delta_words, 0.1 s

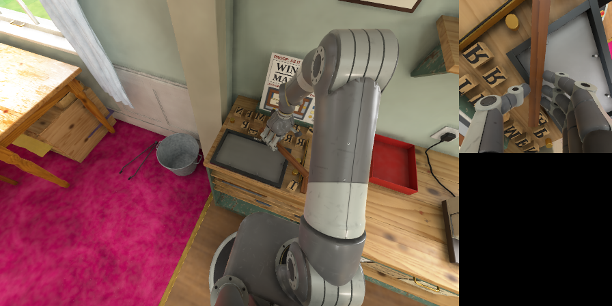R 220 788 518, -1 100 -7, -82 -5 -56, 20, tips 0 -22 174, 30 21 178, 0 21 177, -30 21 177. Base. Camera 878, 0 87 50, 100 0 0

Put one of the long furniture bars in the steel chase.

R left 61 down 3 away 9 tipnear 1 ccw 15 close 15t500512495i500493498m500494498r500494498 B500500500
